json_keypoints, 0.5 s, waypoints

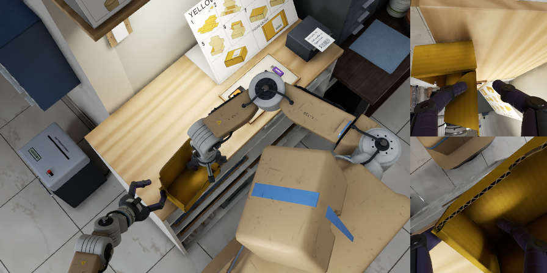R 398 -54 17, 9 -2 -100, 55 83 3, 58, tips 0 -39 146, 0 36 146. L 434 124 95, 22 -76 -61, 98 18 13, 37, tips 0 29 146, 0 -25 146. Base. Camera -9 224 1347, 33 -24 -91, -69 -72 -6
{"right": {"points": [386.7, -51.7, 136.6, 376.2, -86.7, 15.9, 419.4, -21.9, 18.5], "thumb": [0.0, -38.8, 146.1], "index": [0.0, 35.8, 146.1]}, "left": {"points": [407.7, 215.7, 168.1, 461.5, 129.3, 98.6, 406.2, 119.2, 91.4], "thumb": [0.0, 28.5, 145.9], "index": [0.0, -24.8, 145.9]}, "base": [0.0, 0.0, 0.000]}

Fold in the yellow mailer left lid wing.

{"right": {"points": [387.3, -49.7, 126.4, 368.1, -98.2, 6.6, 425.1, -12.1, 7.1], "thumb": [0.0, -38.6, 146.1], "index": [0.0, 60.8, 148.1]}, "left": {"points": [408.4, 177.2, 169.7, 443.9, 87.2, 98.0, 424.4, 83.7, 95.5], "thumb": [0.0, 8.6, 139.8], "index": [0.0, 1.7, 136.1]}}
